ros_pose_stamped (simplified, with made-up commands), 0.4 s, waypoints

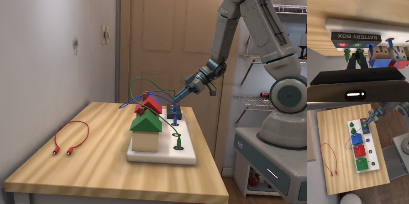R 353 -324 99, 76 7 -64, -9 100 0, 12. Base. Camera 608 735 352, -14 -96 -24, -99 13 5
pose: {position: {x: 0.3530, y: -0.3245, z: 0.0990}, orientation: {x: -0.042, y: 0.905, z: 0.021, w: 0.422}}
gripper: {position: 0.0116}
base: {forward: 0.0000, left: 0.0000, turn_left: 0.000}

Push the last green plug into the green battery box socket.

pose: {position: {x: 0.3530, y: -0.3245, z: 0.0910}, orientation: {x: -0.042, y: 0.906, z: 0.022, w: 0.421}}
gripper: {position: 0.0000}
base: {forward: 0.0003, left: 0.0000, turn_left: 0.000}
